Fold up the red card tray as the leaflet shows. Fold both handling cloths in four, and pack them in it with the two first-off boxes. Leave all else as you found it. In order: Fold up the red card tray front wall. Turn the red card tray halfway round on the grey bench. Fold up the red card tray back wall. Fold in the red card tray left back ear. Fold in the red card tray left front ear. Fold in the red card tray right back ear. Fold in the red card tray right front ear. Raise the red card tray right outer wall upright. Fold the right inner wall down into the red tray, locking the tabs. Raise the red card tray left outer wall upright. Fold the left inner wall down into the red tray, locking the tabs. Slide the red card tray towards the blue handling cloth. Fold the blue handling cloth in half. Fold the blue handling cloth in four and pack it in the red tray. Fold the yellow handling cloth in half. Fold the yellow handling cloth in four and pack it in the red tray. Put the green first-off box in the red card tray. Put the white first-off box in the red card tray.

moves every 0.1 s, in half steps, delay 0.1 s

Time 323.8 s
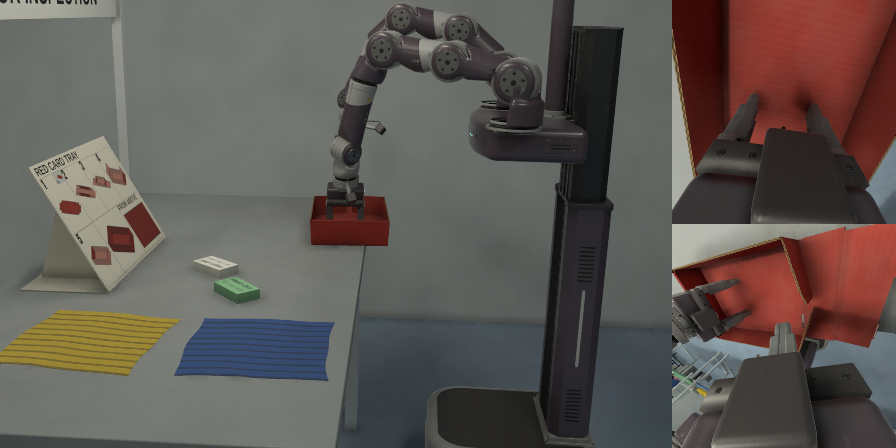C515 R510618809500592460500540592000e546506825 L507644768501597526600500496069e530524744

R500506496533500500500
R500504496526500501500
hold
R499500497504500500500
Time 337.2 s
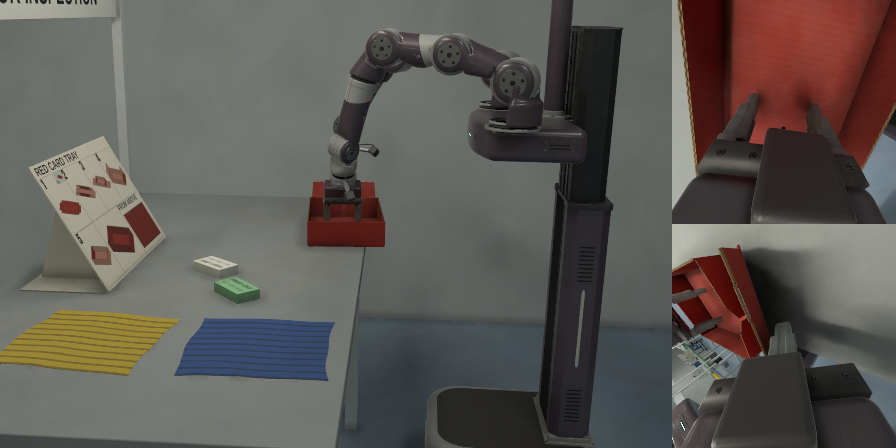C515 R508636830500581441501559581000e545533846 L505642766500596528600500500070e530522742

L504516491
L503516497
L503516499
hold
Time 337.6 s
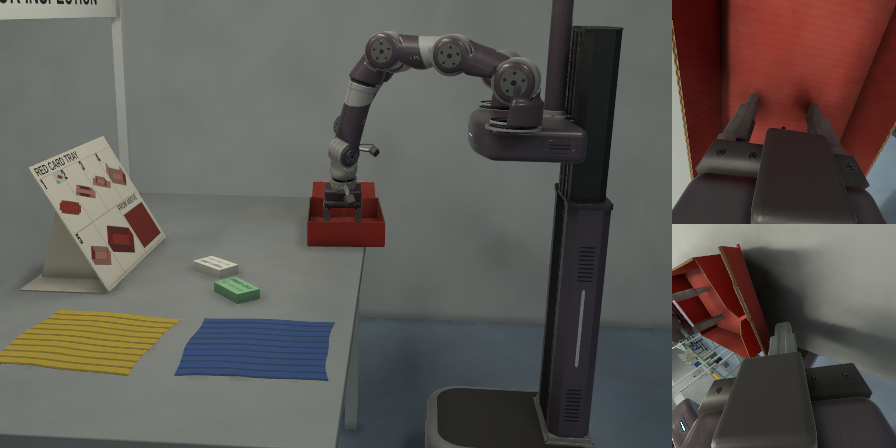C515 R508635830500581441501559581000e545533846 L505644764500596527600500499070e529524741

hold
R493496468502498501500 L503516499
R488492440504496500500
R491486439506498501500 L503516499500500500500
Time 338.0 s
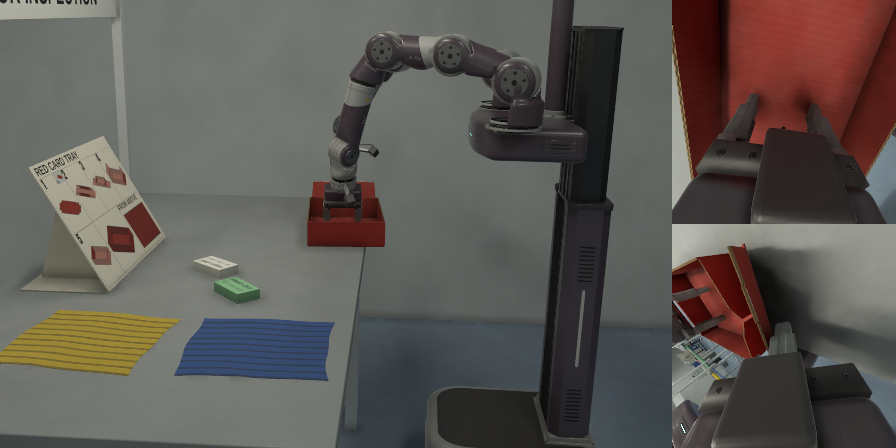C515 R507635826500581442500558581000e544533844 L505644764500596526600500499070e529524741

R497482454504500500500
R501480463506500501500
R501478465509500500500 L503516499
R501478465511500501500
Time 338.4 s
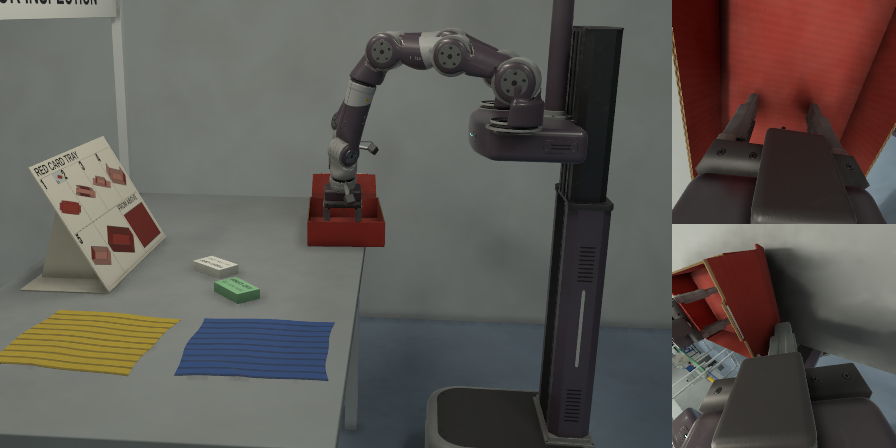C515 R506632817500584446499554584000e542526837 L505644764500597526600500499070e529524741

R501478465513500500500
R501478465516500499500
R500476467518500499500
R500478467520498500500
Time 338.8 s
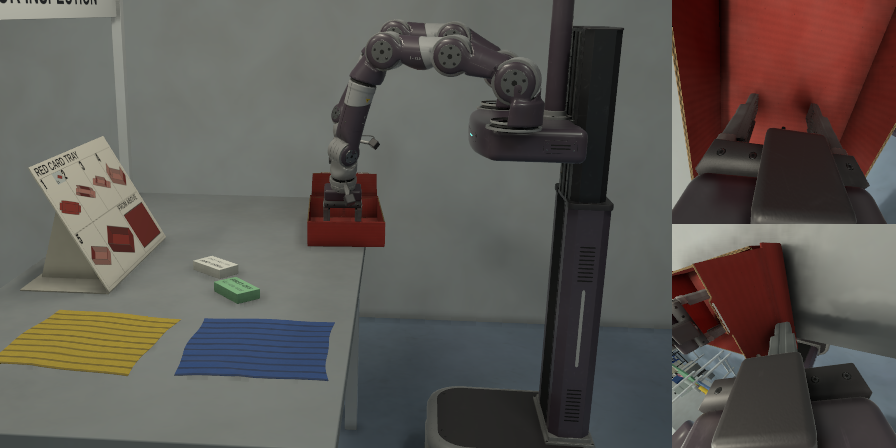C515 R506627810500590456500544590000e542518829 L505644764500596526600500499070e529524741

R501478470525500498500
R501476478529500498500
R500474487530500501500
R498482490520500500500
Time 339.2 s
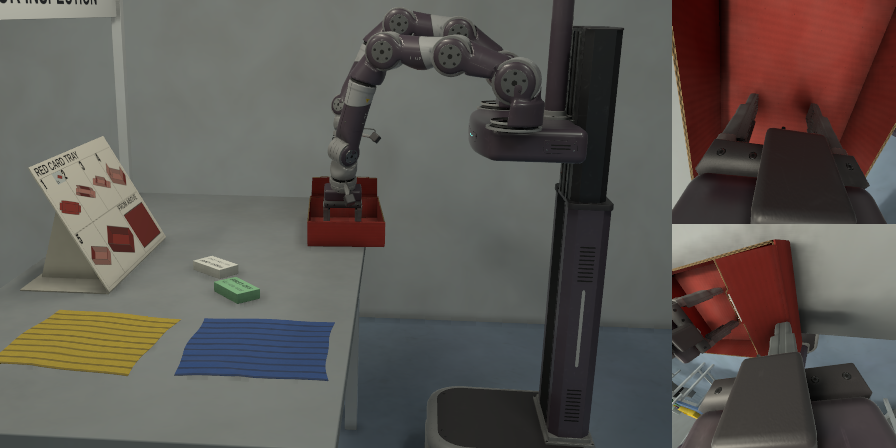C515 R507623805500596474499526596000e543510818 L505644764500596526600500499070e529524741

hold
hold
hold
hold
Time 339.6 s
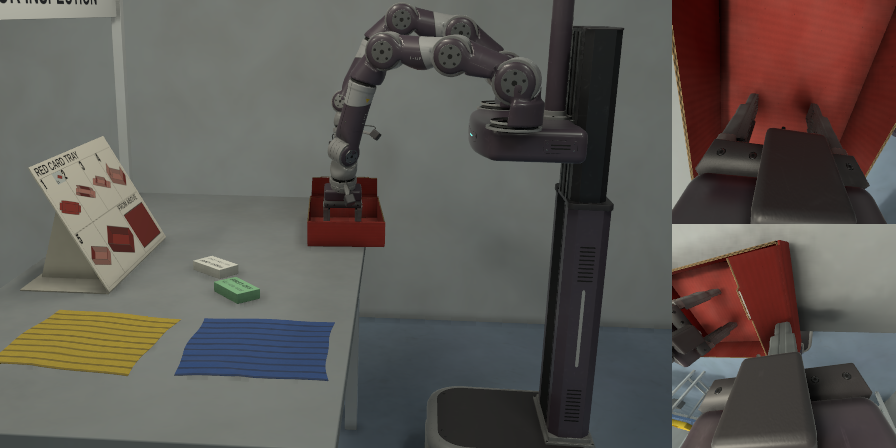C515 R506621804500598479500521598000e544507814 L505644764500596526600500499070e529524741

R498498504504500502540
R499496506506500501540
R500502496500500500536
R501512483491500500500
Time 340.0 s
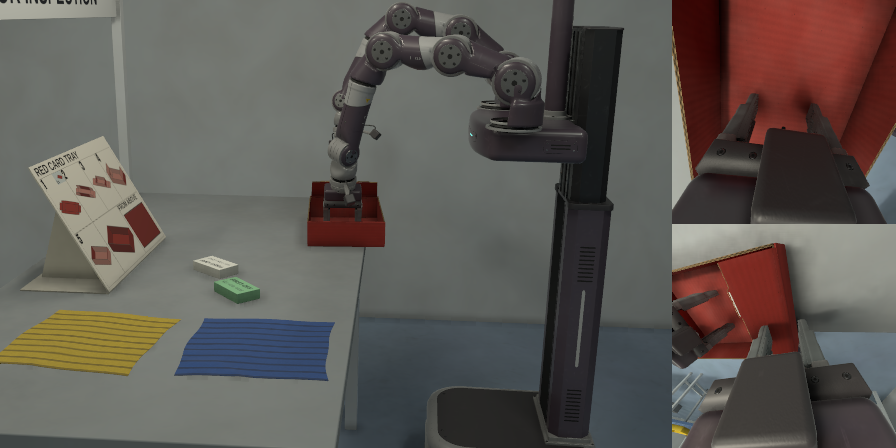C515 R506621805500598482499518598048e544506814 L505644764500596526600500499070e529524741

R502520481487500499500
R502524486485500500500
R503526488487500500500
R501526492491500500500
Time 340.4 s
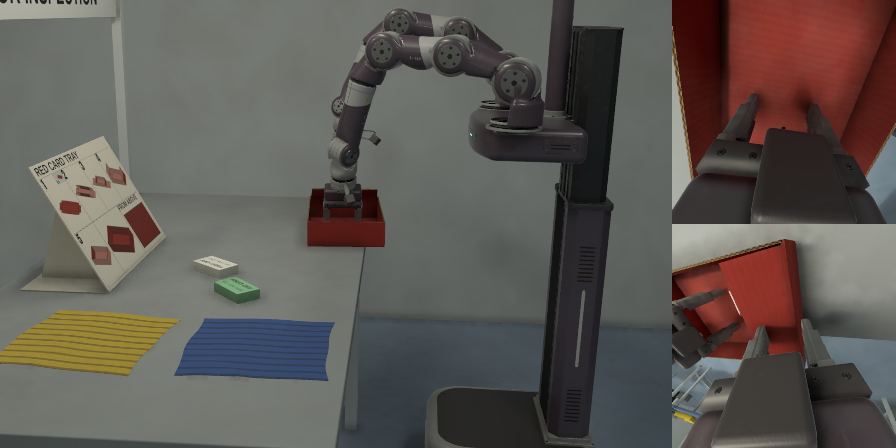C515 R506625802500596472500528596048e543510815 L505644764500596526600500499070e529524741

R502526495
R502528496503500499500
R502530495510500498500
R502528495513500500500
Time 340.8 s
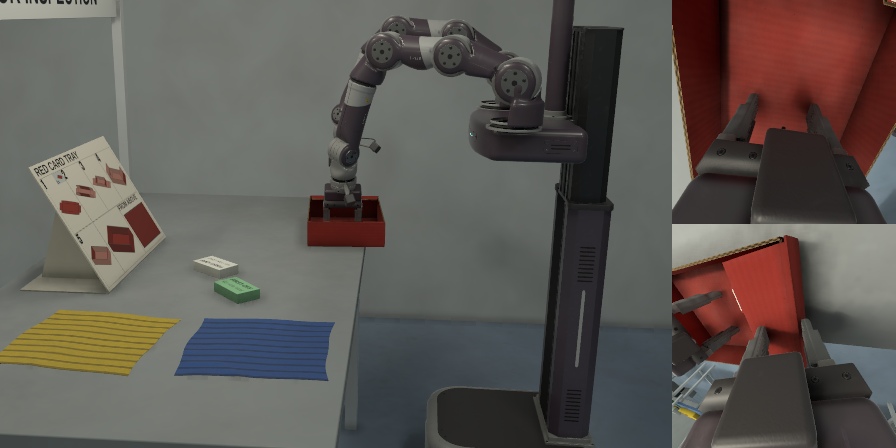C515 R506630801500596471500529596048e541515816 L505644764500596526600500499070e529524741

R502526495520498500500
R502522496522498499500
R502514496515500500500
hold
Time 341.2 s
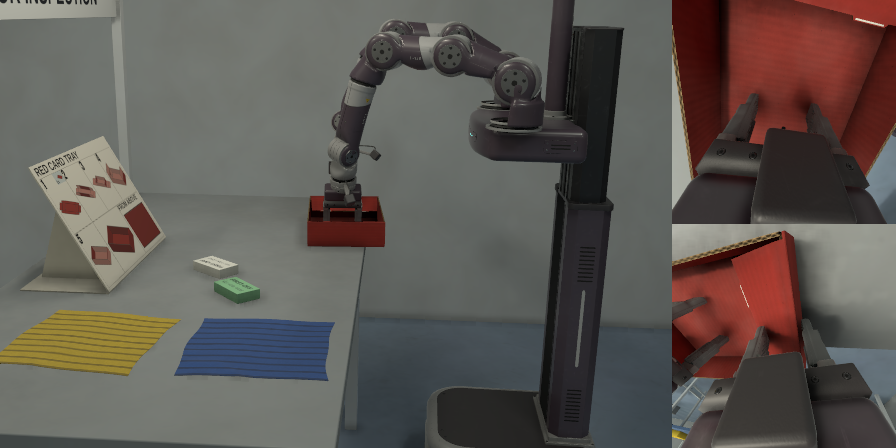C515 R506635800500599483499517599048e540518811 L505644764500596526600500499070e529524741

hold
R502510501509502509500
R503518503516502518500
R503522503517502525500
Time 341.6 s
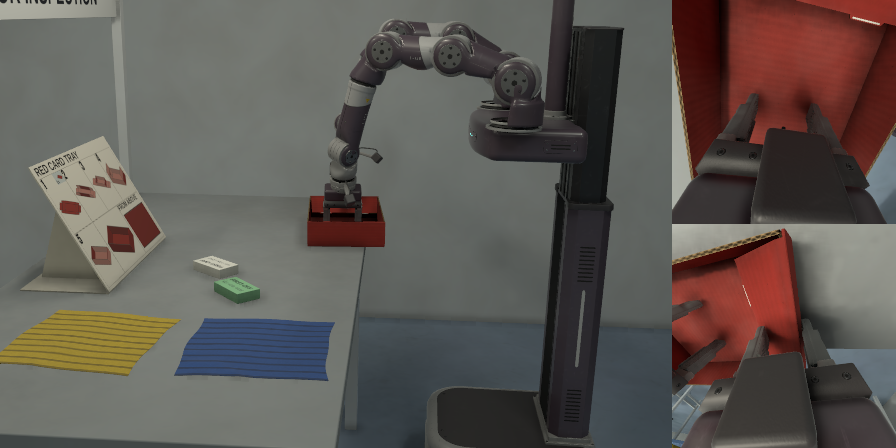C515 R506637800495599488499512599048e540517809 L505644764500596526600500499070e529524741

R504522506514502526500
R505518509514502528500
R507512510511500525500
R508508506508500517500
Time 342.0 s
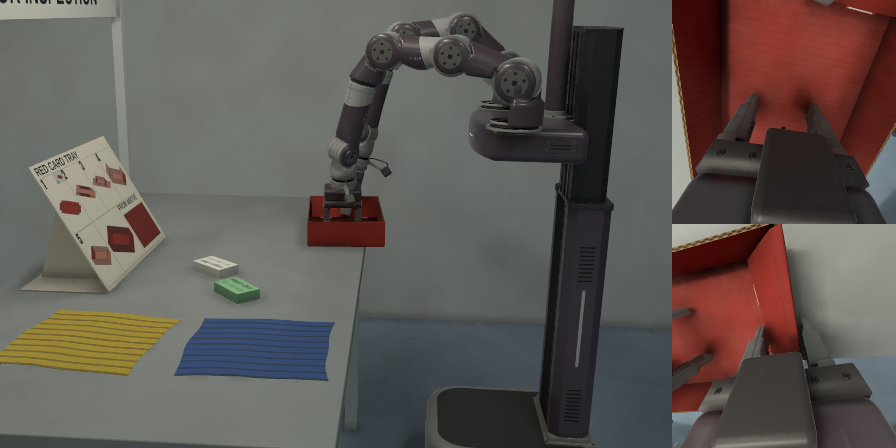C515 R506640802475597498500502600048e545519805 L505644764501596527600500499070e529524741

hold
hold
hold
R509504504504500506495
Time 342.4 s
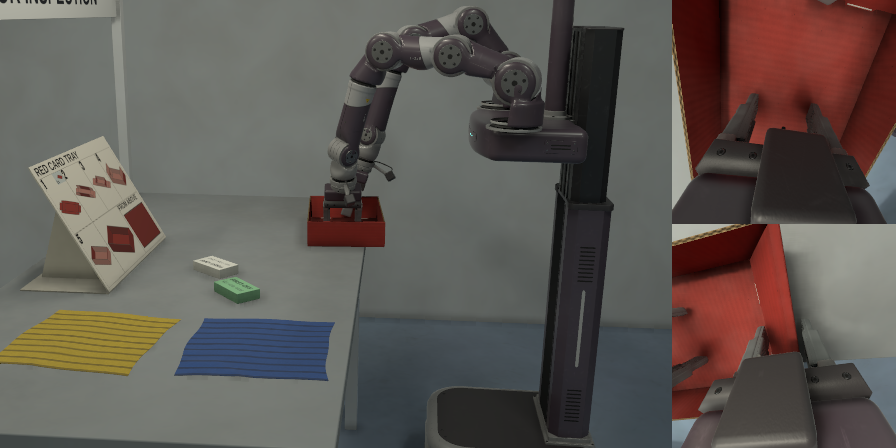C515 R507641802470596500500500600048e551522805 L505644764500596527600500499070e529524741

R510504507509498515500
R510502511514498517495
R509500515516500514500
R508502517516500509495
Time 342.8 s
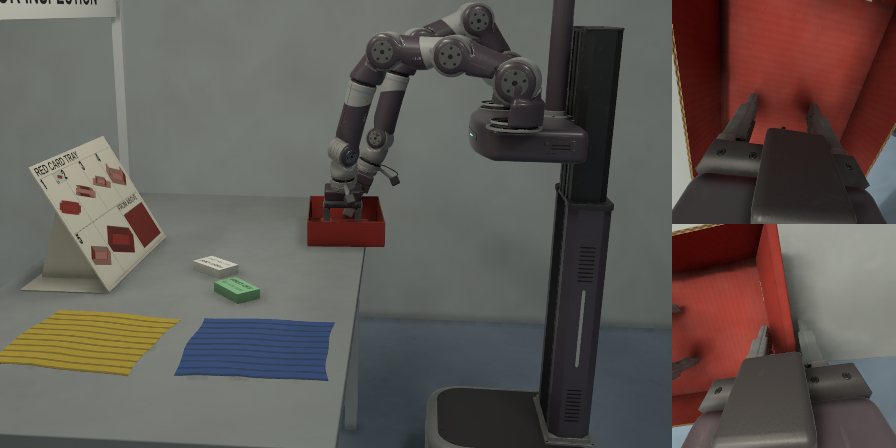C515 R508641804461592506499493600039e555523804 L505644764500596527600500499070e529524741

R508502517515500505500
R509504515511500501495
hold
hold
